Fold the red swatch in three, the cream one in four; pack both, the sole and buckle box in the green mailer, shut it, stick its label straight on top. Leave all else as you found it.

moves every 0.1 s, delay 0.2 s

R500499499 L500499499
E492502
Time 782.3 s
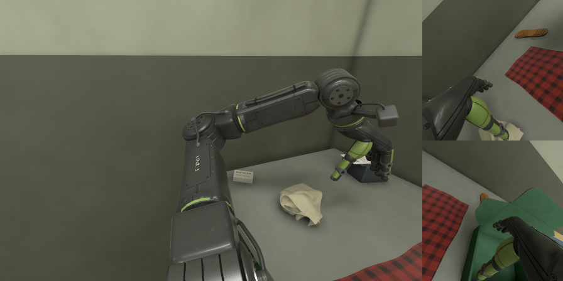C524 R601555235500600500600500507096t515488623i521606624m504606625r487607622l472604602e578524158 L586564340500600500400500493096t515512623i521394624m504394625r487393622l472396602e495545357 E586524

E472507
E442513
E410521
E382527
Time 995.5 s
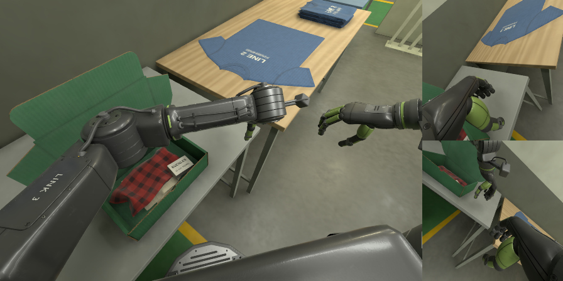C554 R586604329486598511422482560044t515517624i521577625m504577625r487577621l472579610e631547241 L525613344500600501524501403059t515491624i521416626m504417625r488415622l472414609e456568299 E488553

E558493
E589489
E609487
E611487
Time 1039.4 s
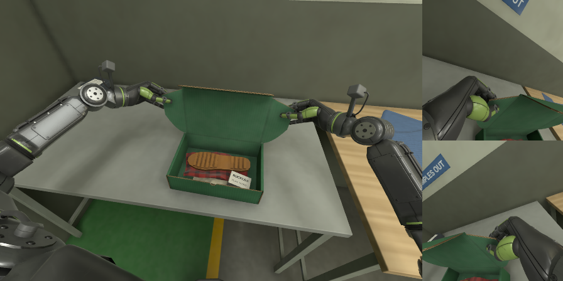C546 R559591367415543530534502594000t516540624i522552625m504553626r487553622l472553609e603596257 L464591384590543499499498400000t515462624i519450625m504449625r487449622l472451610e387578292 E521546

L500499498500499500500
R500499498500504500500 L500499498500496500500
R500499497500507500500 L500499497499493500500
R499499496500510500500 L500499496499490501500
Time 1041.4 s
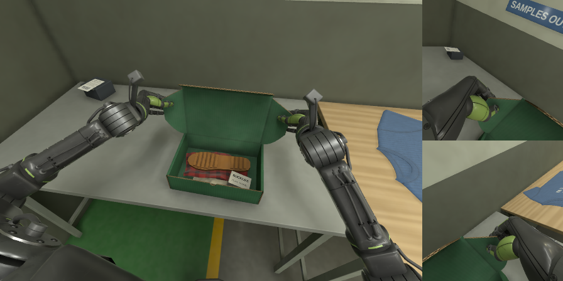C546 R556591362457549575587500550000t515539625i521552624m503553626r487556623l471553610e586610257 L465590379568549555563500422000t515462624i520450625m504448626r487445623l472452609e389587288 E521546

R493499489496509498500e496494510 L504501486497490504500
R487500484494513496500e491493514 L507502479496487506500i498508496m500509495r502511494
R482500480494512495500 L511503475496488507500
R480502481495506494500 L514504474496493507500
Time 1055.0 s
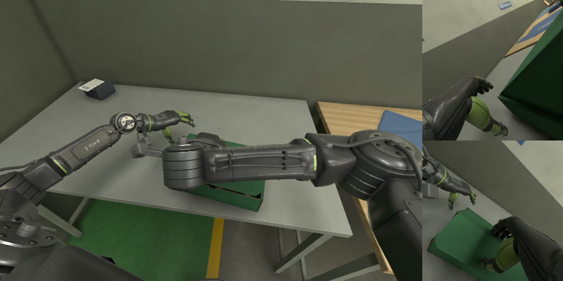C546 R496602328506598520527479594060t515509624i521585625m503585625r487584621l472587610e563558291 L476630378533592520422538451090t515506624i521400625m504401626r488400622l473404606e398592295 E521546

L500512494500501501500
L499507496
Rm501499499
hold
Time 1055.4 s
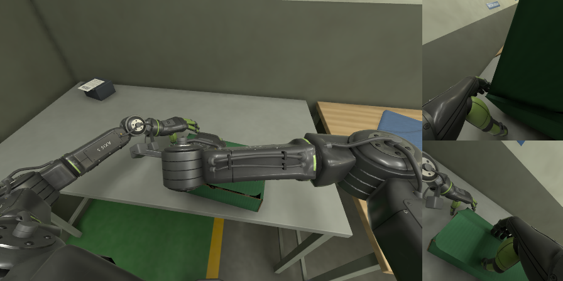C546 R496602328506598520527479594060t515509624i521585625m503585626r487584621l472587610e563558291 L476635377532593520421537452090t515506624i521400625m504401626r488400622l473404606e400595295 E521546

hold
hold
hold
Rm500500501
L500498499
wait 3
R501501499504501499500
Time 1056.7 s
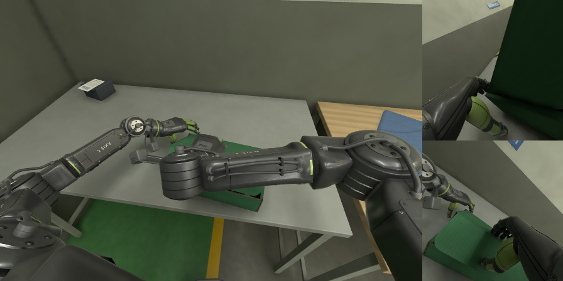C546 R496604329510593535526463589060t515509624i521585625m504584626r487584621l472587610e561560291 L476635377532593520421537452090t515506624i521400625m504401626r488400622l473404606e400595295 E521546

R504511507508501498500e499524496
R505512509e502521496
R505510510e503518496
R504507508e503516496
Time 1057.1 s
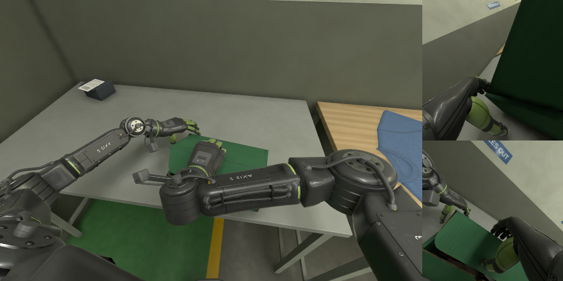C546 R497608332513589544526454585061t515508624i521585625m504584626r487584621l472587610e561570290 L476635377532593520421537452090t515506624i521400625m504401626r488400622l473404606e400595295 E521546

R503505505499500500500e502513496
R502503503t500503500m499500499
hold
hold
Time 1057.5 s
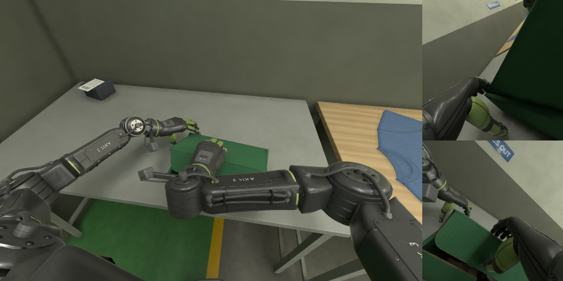C546 R498610335513589543526455585062t515507624i521585625m504584625r487584621l472587610e562575288 L476635377532593520421537452091t515506624i521400625m504401626r488400622l473404606e400595295 E521546

R502500500t500504500
Li500501500
Rt500505501m501500501
R502502501501500500500
R503504502i501499500e500509497
R504508504502501500500t500503500r500497500l500496500e500513496
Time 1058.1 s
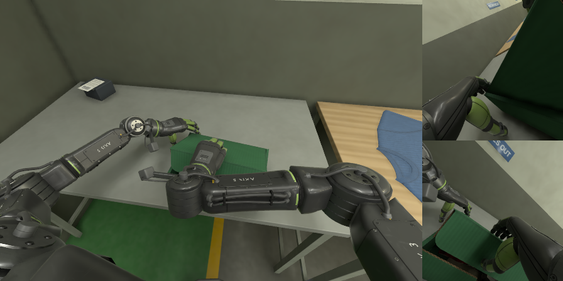C546 R498611335513589544526454585061t515508625i521585625m504585625r487584621l472587610e562576288 L476635377532593520421537452090t515506624i521401625m504401626r488400622l473404606e400595295 E521546

R504510504503501499500t500506499i500496500m500498499r500495500l500494500e498513496
R503511500505501498500t501507499e498514495
R502510497506501498500m500498500e497514495
R501509496505500498500r500499500e497513495
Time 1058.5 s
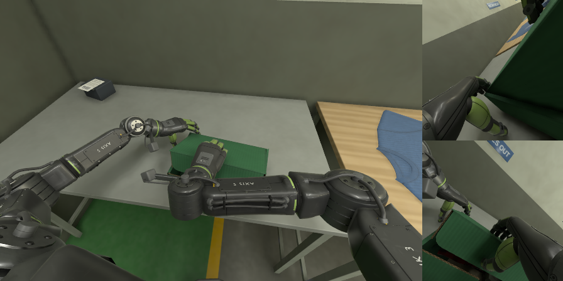C546 R498614336515587547526450583060t515509624i521583625m504584625r487581621l473581610e562581286 L476635377532593520421537452091t515506624i521400625m504401626r488400622l473404606e400595295 E521546

R501506496504500499500e498511496
Rt500506500e498505498
Rt500504500i500498500m500499500r500499500
Rt500502500
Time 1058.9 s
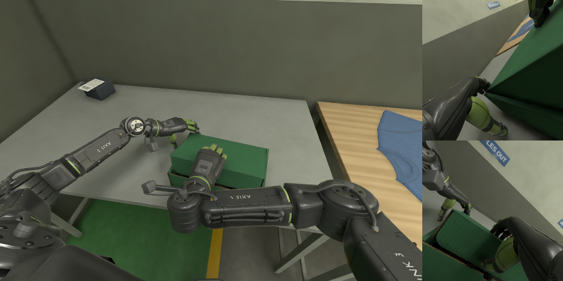C546 R498616335516584552525445580059t515510624i521584625m504585625r487582621l472581610e561585285 L476635377532593520421537452091t515506624i521400625m504401626r488400622l473404606e400595295 E521546

Ri500499500 Li501502501
Rt500501500
Rm499500500r501500500 L501499499
hold
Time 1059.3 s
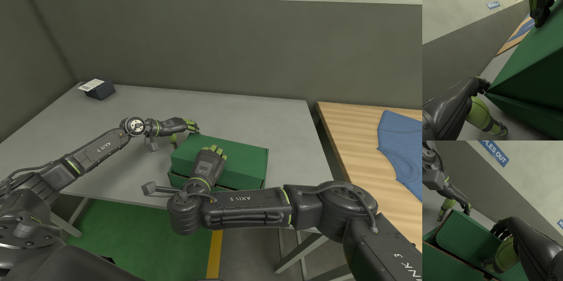C546 R498616335516584552525445580061t515508624i521584625m504585625r487582622l472581610e561585285 L476635377532593520421537452091t515506624i521400625m504401626r488400622l473404606e400595295 E521546

Ri499500500
R502502500499500500500t500502500
R503504501498500500500m501500500e502508496 Li500502500
R503505502497500501500i500499500e502511495
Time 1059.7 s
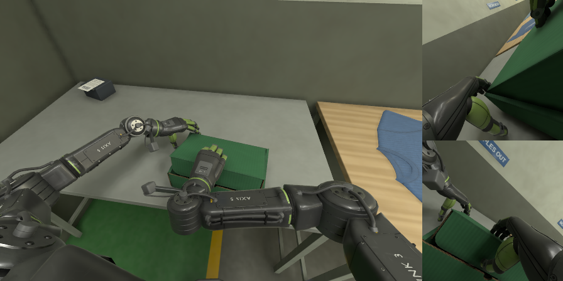C546 R498617335516584552525446580062t515507624i521584625m504585625r488582622l472581610e561585285 L476635377532593520421537452091t515506624i521400626m504401626r488400622l473404606e400595295 E521546

R503506501494500502500t499504500r499500500e502511495
R502505500495500502500t499508500i500498500m500499500e501508496
Rt499512500i500497500m500498500
R502501501499500500500
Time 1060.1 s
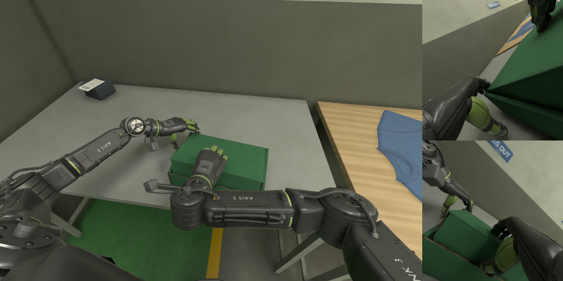C546 R499619335514588546526452584065t515505624i521584625m504586625r487582621l472581610e562589283 L476635377532593520421537452090t515506624i521401625m504401626r488400622l473404606e400595296 E521546

hold
Rt500510500
Rt500509500
hold
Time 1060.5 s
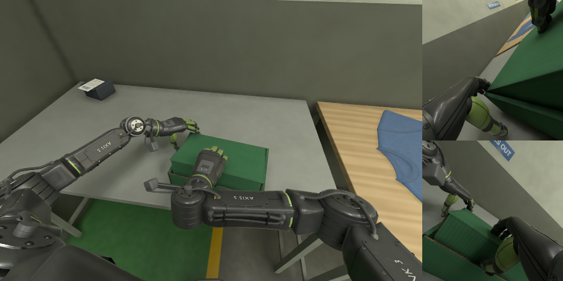C546 R499619335514588546525452584063t515507624i521584625m504585625r487582621l472581610e562589283 L476635377532593520421537452090t515506624i521401625m504401626r488400622l473404606e400595296 E521546

R501500499
R501499497t500508500e498505497
R499497493501500500500e497509495
R498495487502500500500e495512494
R496496484i500496500m500497499e493516492
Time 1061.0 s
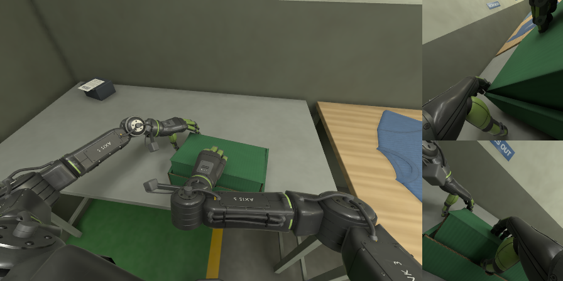C546 R498618333514587547525451583059t515510624i521584625m504585625r487582622l472581610e562591281 L476635377532593520421537452090t515506624i521401625m504401626r488400622l473404606e400595295 E521546

R496503486495500502500t500497500i501500500m500499500r500502500e493517490
R497510490489500503500i500501500l500505500e495513492
R498513493489500503500m499499500 Li500499500
R499508496494500502500l500505500
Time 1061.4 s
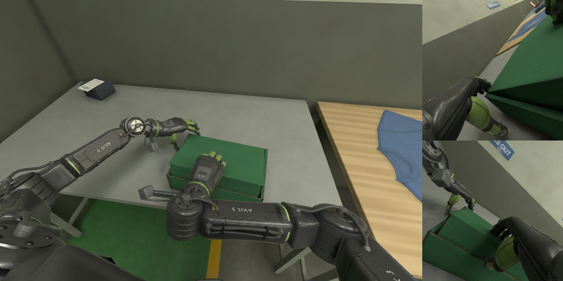C546 R497621328512591539527460588060t515511624i521585625m504587625r487584622l472584610e560598278 L476635377532593520421537452090t515506624i521402626m504401626r488400622l473404606e400594295 E521546

R500502498m499496500
hold
R501499499i501499501m500495500
hold
Ri500499500m500494499
hold
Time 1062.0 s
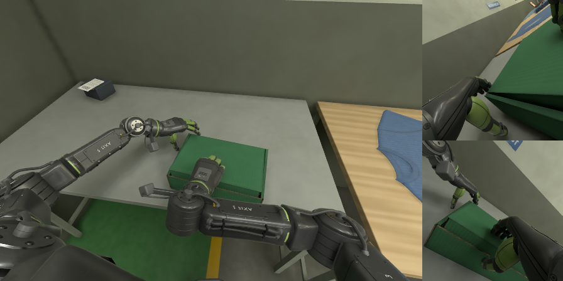C546 R496622327511593536527463589060t515510624i521584626m504585625r487584621l472587610e560599277 L476635377532593520421537452090t515506624i521401625m504401626r488400622l473404606e400595295 E521546

hold
R500508497496500501500m501495500
R499515495492499503500
R500512496493499503500m501495500
R500507498496500501500
Rm500497500
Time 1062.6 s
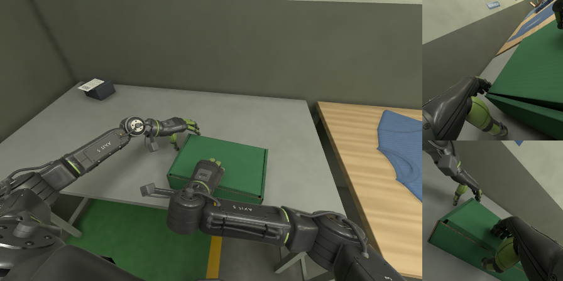C546 R496626326508596528527471592059t515510624i521584625m504583625r487584621l472587610e560601276 L476635377532593520421537452090t515506624i521401625m504401626r488400622l473404606e400595295 E521546

hold
hold
R501495498m500498500 L500494499
R501489498 L500487500
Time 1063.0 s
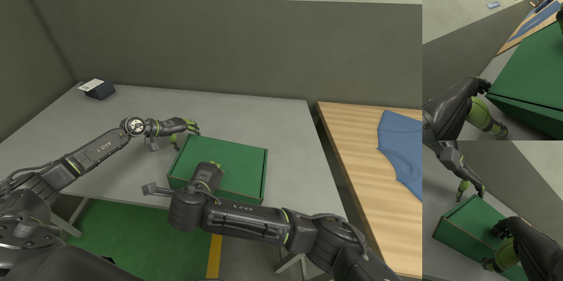C546 R496627326508596527527472592059t515510624i521584625m504583625r487584621l472587610e560601275 L476635377532593520421537452090t515506624i521401625m504401626r488400622l473404606e400595295 E521546

R500480498500500501500m500502500 L500476501
R500473497m500503500e498483512 L500468501
R500470497e500472518 L499466502
R500471497e500469518 L499467502
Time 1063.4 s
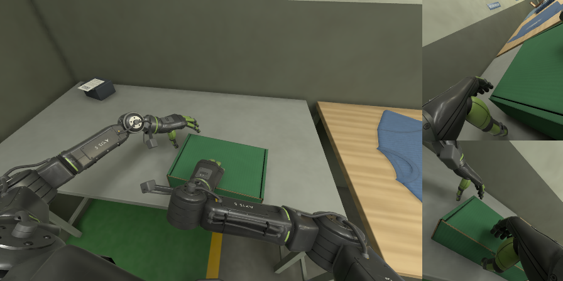C546 R496622325508596526528473592058t515510624i521584625m504582625r487584621l472587610e560597278 L476628377532593520421537452090t515506624i521401625m504401626r488400622l473404606e398591297 E521546

R500478497e500476513 L499475501
R501486498e499484508 L500483500
R501493498e499492504 L501491499
hold
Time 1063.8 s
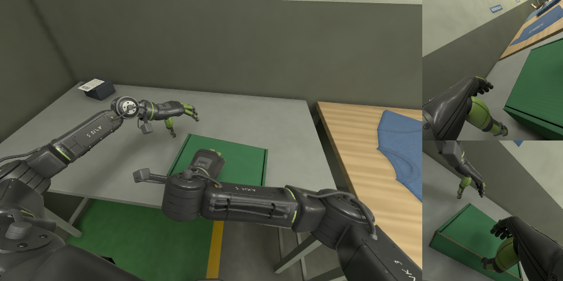C546 R496611325507596527528472592059t515510624i521584625m504584625r487584621l472587610e560587284 L475616379531593520421537452090t515506624i521401625m504401626r488400622l473404606e397587298 E521546

hold
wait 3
R500498500
hold
hold
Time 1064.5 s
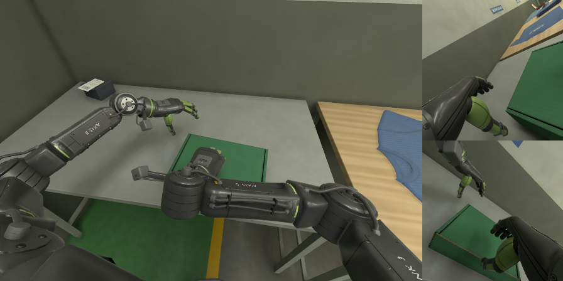C546 R496610325508596527528472592059t515510624i521584625m504584625r487584621l472587610e560586284 L475615379531593520421537452090t515506624i521401625m504401626r488400622l473404606e397586299 E521546

hold
R512498501499497499500t500512500i500488500m500488500r500488500l500489500e514493502 L491497499501498499500t500488500i500512500m500511500r500511500l500512503
R525496505498493499500e533490500 L478496500502494499500l500512503
R543495510497488499500t500512500i500488500m500488500r500488500l500491499e555490492 L461497501503489498500t500489500i500510500m500511500r500511500l500513502
R557495513496483499500t500509500l500492499e571489481 L449497501505486497500t500490500i500511500m500512500r500511500l499506499
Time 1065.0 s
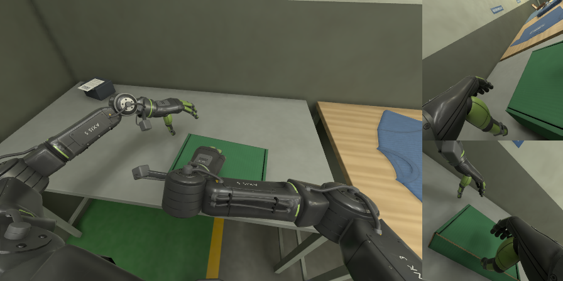C546 R499609326508596526524473593048t515515624i521578626m504578625r487578622l472580610e567584284 L472615379532592521422538450078t515500625i521408626m504407626r488406622l473412609e394585296 E521546

R560495514496482500500t500502500i500495500m500495500r500495500l500496500e572488473 L447498500505486497500t500489500i500511500m500512500r500511500
R557496513496483500500t500503500i500496500l500495500e563487469 L450499500505487497500t500490500i500511500m500511500r500511500l499499499
R552498513496485499500i500498500m500499500 L453501501504487498500t500497500i500505500r500505500l500502500
R547500512496486499500t501511498i500494499m500497499 L456504502503488498500t500497500i500503500r500504500l500502500
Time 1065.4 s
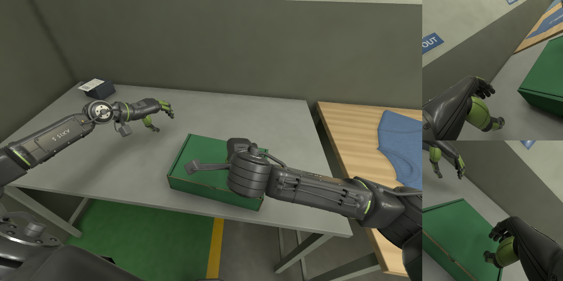C546 R525608333502598520498480598029t515524624i521568625m504568625r487568622l472571609e597579274 L448614381530589535437546438047t515485625i521423626m504423626r488421622l472421609e381574284 E521546

R543501511496487499500t500504499i500497499m500499499 L460505501503489498500t500500499
R548501512496486499500t499500500i500501500m500499500 L456505500504488498500t500492499i500505499m500502499
R557502514496483499500t499496501 L448505500504486497500t500498500i500500499m500500499
R565502516496481499500 L441506500505484497500i500499500
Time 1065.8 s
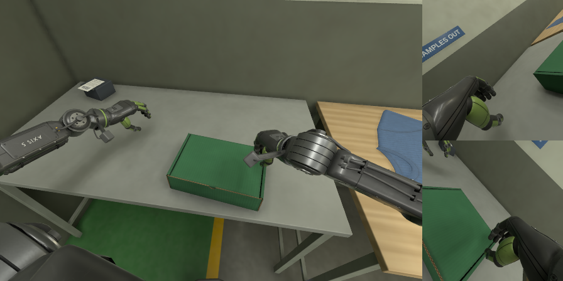C546 R542608337501599515479486597019t516531623i521564625m504566624r487568622l472569609e612574261 L431616382527586544449551431042t515483624i521426626m504426626r488425622l472423610e378572275 E521546

R565501516496481499500 L440505501505484497500m500499500
R565501517495481499500 L441506502505484497500
R563502517495481499500 L443506502505484497500
R557501516496482499500 L448505502505485497500
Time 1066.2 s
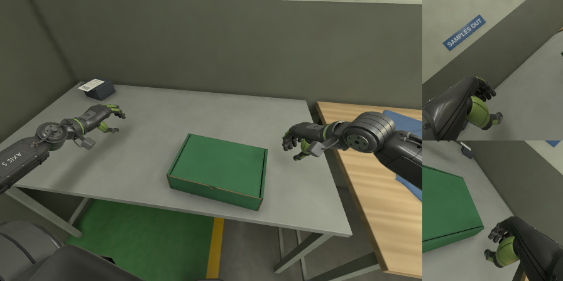C546 R570609345499600508454493588024t515527624i521567625m504566625r487568622l472569609e619568254 L405618384519581555469559425040t515481624i521426625m504426625r488425622l472423610e379584265 E521546

R542501510497486499500 L461503501503489498500
R526500505499491499500 L477501500502494499500
R512499501 L491499499501497500500
hold
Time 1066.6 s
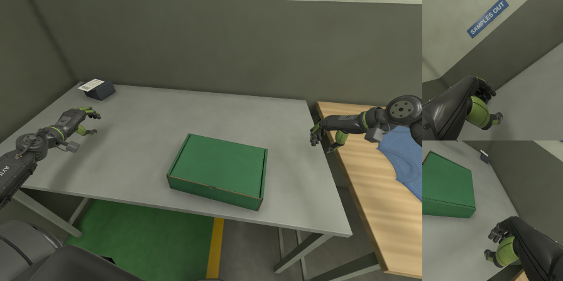C546 R593610351498600502433498575024t515527624i521567625m504566625r487568622l472569609e616568259 L384621385511577563486564424040t515481624i521426625m504426625r488425622l472423610e382591262 E521546

hold
hold
hold
hold
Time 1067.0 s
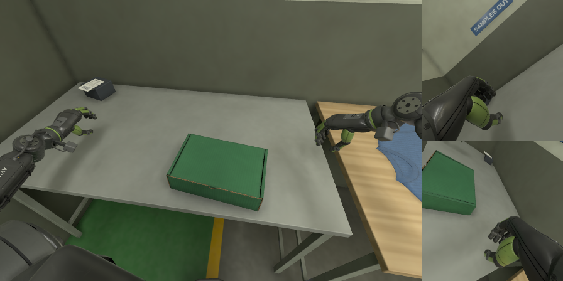C546 R593610351499600502433498574024t515527624i521567625m504566625r487568622l472569609e616568259 L383621385510577563487564424040t515481624i521426625m504426625r488425622l472423610e382591263 E521546

hold
L501498499
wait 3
B500503499
B499508497
B497515495
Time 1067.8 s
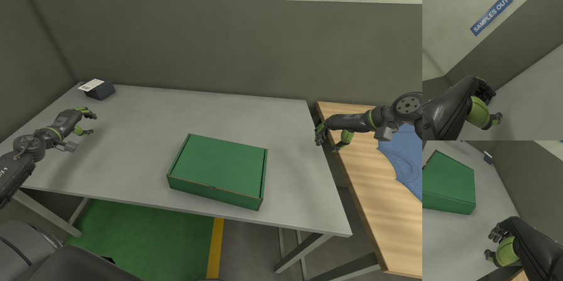C546 R593610351499600502433498574024t515527624i521567625m504566625r487568622l472569609e615568260 L383620385510577563487564424040t515481624i521426625m504426625r488425622l472423610e381591263 E521546

B496523492
L497500499 B496529490
B495535488
B494541486
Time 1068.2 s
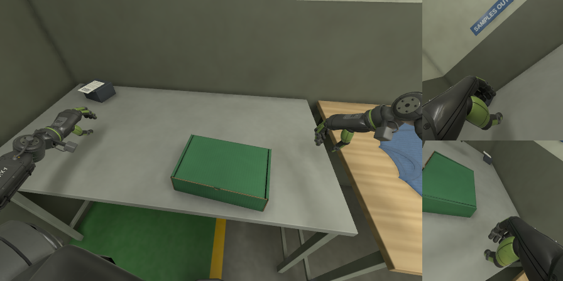C546 R593610351499600502433498574024t515527624i521567625m504566625r487568622l472569609e617568260 L383620385510577563487564424040t515481624i521426625m504426625r488425622l472423610e383591262 E521546

B493546484
B493549483
B492553481
B492556480
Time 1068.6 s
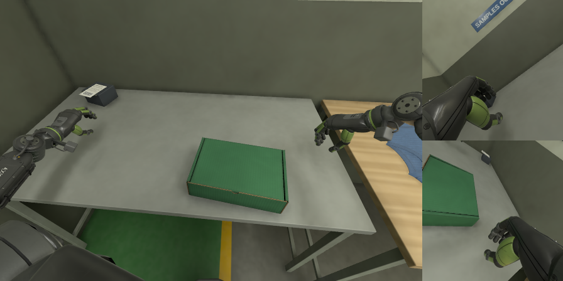C546 R593610351499600502433498574024t515527624i521567625m504566625r487568622l472569609e615568260 L383620385510577563487564424040t515481624i521426625m504426625r488425622l472423610e381591263 E521546

B491559480
B491560480
B492560479
B492561478
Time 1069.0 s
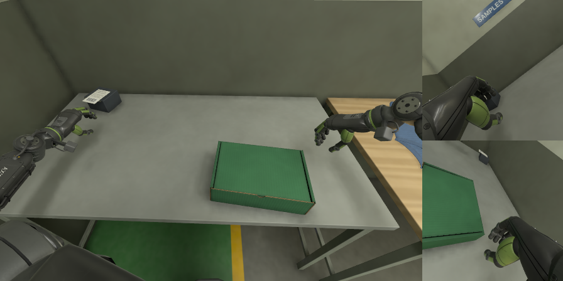C546 R593610351499600502433498574024t515527624i521567625m504566625r487568622l472569609e616568260 L383621385510577563487564424040t515481624i521426625m504426625r488425622l472423610e382591263 E521546

B492560479
B491558480
B492554482
B493551483
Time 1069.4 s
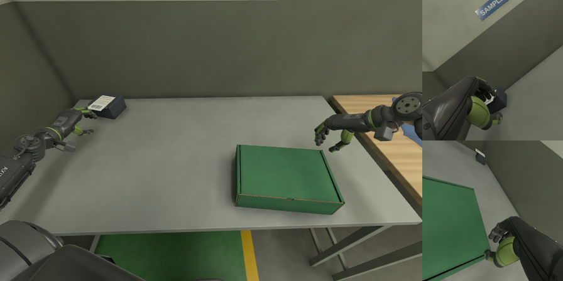C546 R594610351499600502433498574024t515527624i521567625m504566625r487568622l472569609e619568260 L384621385510577563487564424040t515481624i521426625m504426625r488425622l472423610e385591261 E521546

B493547483
B493542485
B494537487
B496531489
